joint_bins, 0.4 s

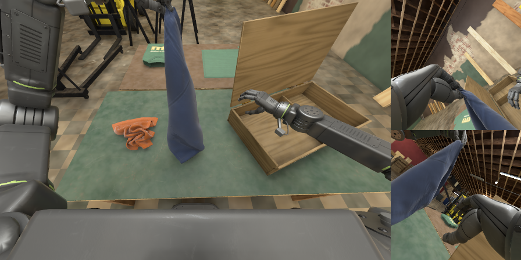R joints 32 75 -49 115 165 -13 -96, 505 -202 291, 46 54 -71, 47 54 70, 52, tips 13 7 105, 18 72 105, 3 72 105, -11 72 102, -23 75 92. L joints 73 40 -32 106 97 -56 -5, 508 61 592, 29 -65 -71, -29 64 -71, 0, tips 12 -32 105, 18 -43 106, 3 -42 107, -10 -38 102, -23 -39 92. Torso joints 801. Base. Head 0 56. Camera 125 -1 678, 56 0 -83, 0 -100 0

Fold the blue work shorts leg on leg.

128 128 128 128 128 128 128 166 128 128 128 128 128 128 128 128 128 128 128 128 128 128 128 128 128 128 128 128 128 128 0 128 128 128 128 128 128 128 128 128 128 128 128 128 128 128 128 128 128 128 128 128
